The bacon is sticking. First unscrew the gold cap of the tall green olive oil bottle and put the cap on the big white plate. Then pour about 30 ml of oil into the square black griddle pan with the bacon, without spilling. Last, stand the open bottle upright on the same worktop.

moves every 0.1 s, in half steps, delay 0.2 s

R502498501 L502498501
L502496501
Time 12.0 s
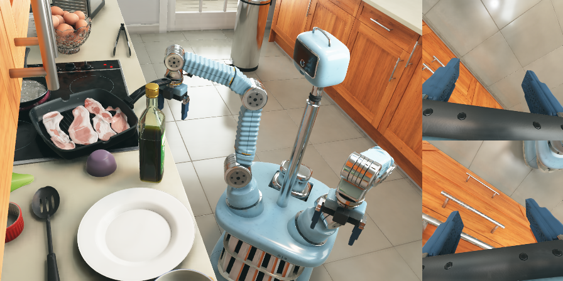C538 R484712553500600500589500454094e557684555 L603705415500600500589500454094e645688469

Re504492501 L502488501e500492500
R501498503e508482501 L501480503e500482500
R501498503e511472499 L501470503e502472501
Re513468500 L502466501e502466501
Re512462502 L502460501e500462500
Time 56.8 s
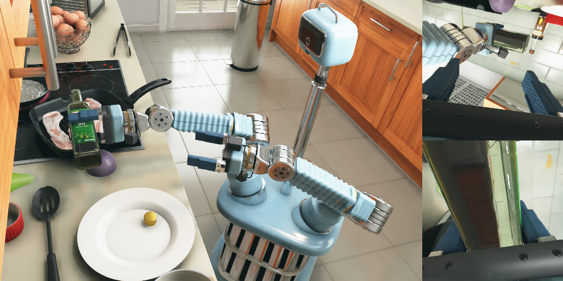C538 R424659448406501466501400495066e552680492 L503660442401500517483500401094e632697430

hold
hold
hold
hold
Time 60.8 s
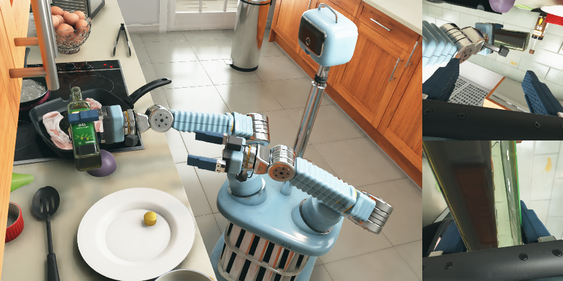C538 R424659448406501466503401490066e552680493 L503660442401500517483500401094e632697430

hold
hold
hold
hold
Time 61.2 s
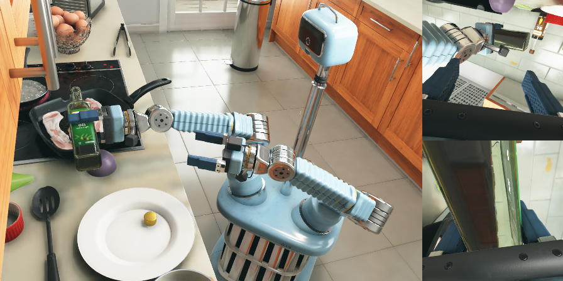C538 R424659448406501466503401490066e552680493 L503660442401500517483500401094e632697430

hold
hold
Re497494510
Re493488521
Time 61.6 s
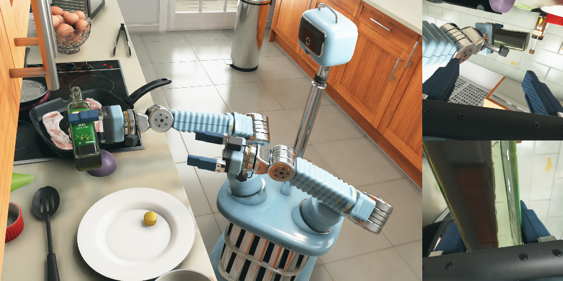C538 R424659448406501466503401490066e552680493 L503660442401500517483500401094e632697430

Re492484525
Re493486523
hold
R504494501e493490516
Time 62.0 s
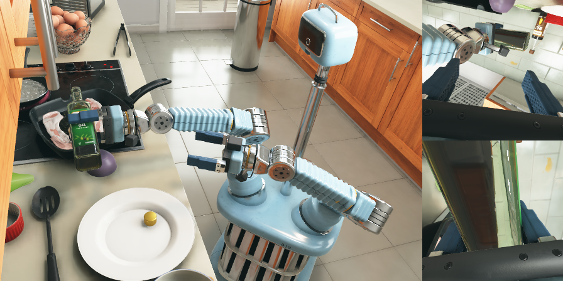C538 R424659448406501466503401489066e552677497 L503660442401500517483500401094e632697430

Re492490518
hold
Re491494514
hold
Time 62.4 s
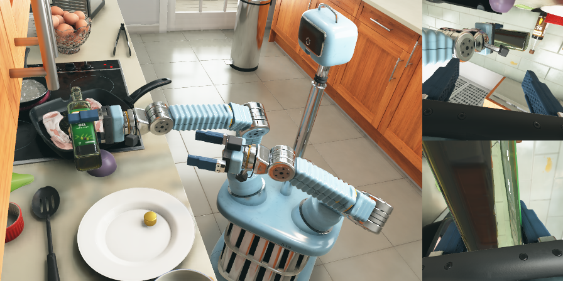C538 R424659448406501466503401490066e551675501 L503660442401500517483500401094e632697430

Re491492514
hold
Re491492516
hold
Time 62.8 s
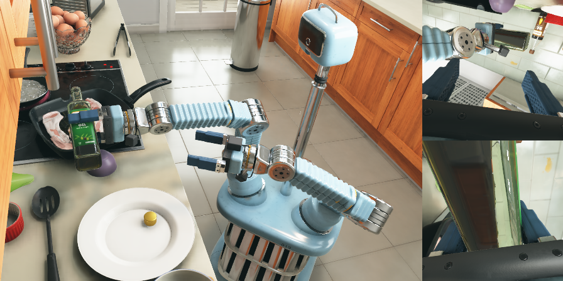C538 R424658448406501466503401490066e550674503 L503660442401500517483500401094e632697430

R503490503504500501500
R504486501511500504500
R504478501522500509500
R502474501530500512500
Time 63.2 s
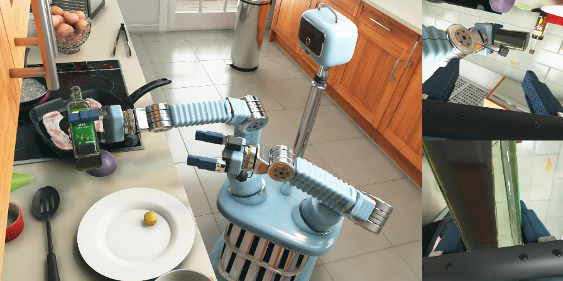C538 R424658448406501466504401486066e549673506 L503660442401500517483500401094e632697430

R504470501535498516500e482492522
R506470500535496516500
R513470500530490518500
R518470497527486521500
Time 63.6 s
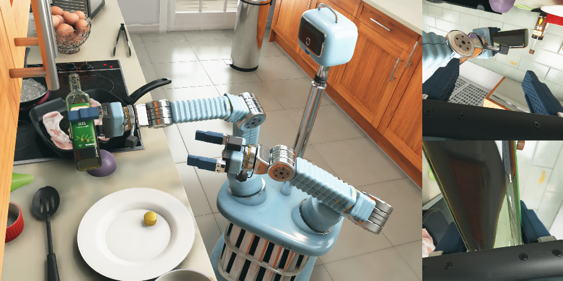C538 R424654448406500465514408463066e546671509 L503660442401500517483500401094e632697430

R525470495524482523500
R528472492522478522500
R530472493520476523500
R529474495517474525500
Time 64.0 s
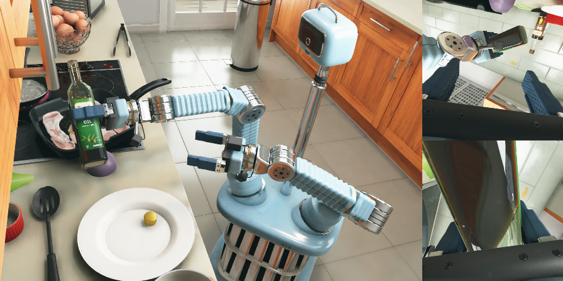C538 R428649447412494454532420450066e547669516 L503660442401500517483500401094e632697430

R533476494518474523500
R535476495518474523500
R538476493518474523500
R543478491515474524500
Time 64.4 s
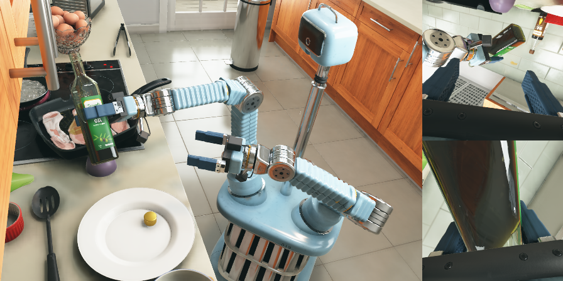C538 R434645445423488438553434447066e544666528 L503660442401500517483500401094e632697430

R547480492515474524500
R551484491518474523500e452506575
R556488491518472523500e463508562
R561492488518472523500e492502531
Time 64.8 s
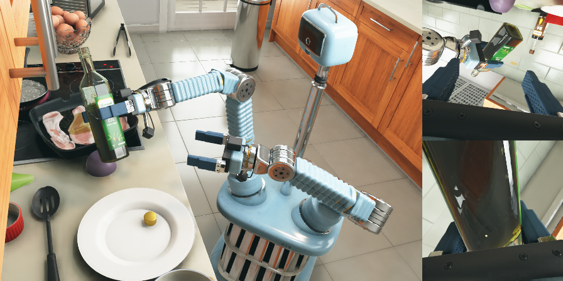C538 R442643444437485423572451451066e537666542 L503660442401500517483500401094e632697430

R566494490518474523500e518498508
R572496492518474523500e529494501
R576498491518474523500
R581500491517474525500
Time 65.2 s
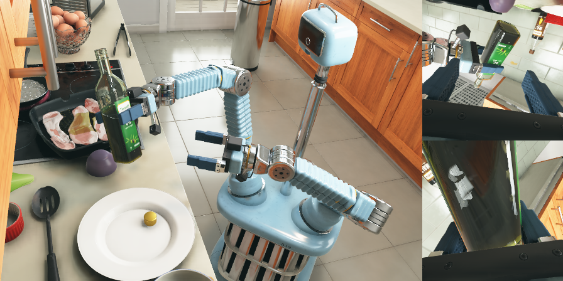C538 R455643441455488411587470460066e539666546 L503660442401500517483500401094e632697430

R583504489519474525500
R583512491518474523500
R576528493517476520500
R563542493513480517500
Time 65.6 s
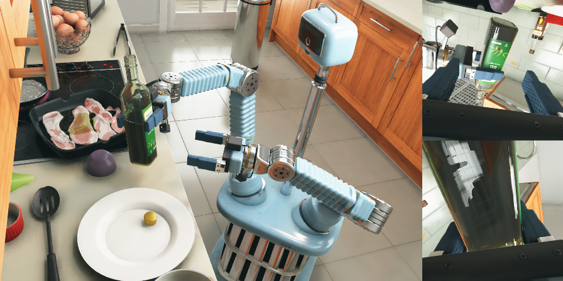C538 R470645439473494404596489474066e546665546 L503660442401500517483500401094e632697430

R539550496509488511500
R517550499
R506536502
R503522503
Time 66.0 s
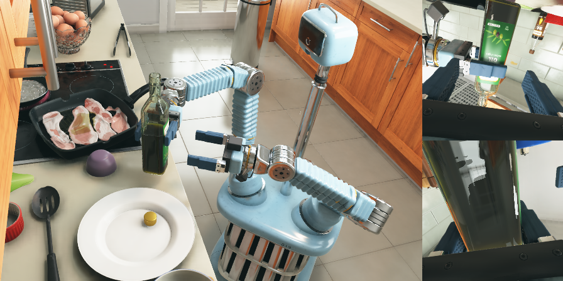C538 R478656438483499401599499483066e548665548 L503660442401500517483500401094e632697430

R504508501
hold
hold
hold
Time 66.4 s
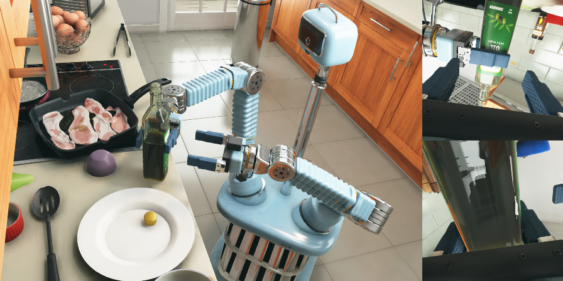C538 R478660438483499401599498483066e548665549 L503660442401500517483500401094e632697430

hold
hold
R501494503502500501500
hold
